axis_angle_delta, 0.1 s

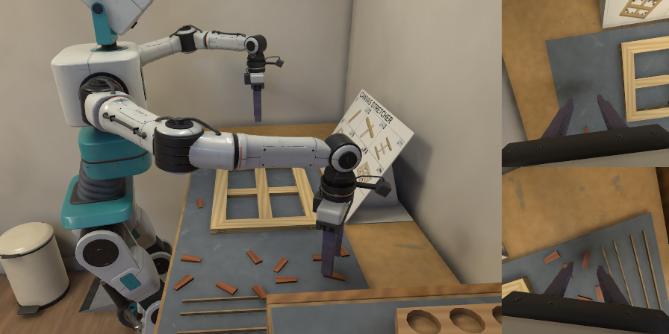R 490 -567 58, 0 0 -100, -66 -75 0, 58. L 540 160 153, 0 0 -100, -23 -97 0, 58. Base. Camera 162 -1144 613, 23 86 -45, 96 -27 -3

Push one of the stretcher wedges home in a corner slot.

right position: 0.0 0.0 0.0; gripper: 3.5
base: 0.0 0.0 0.0
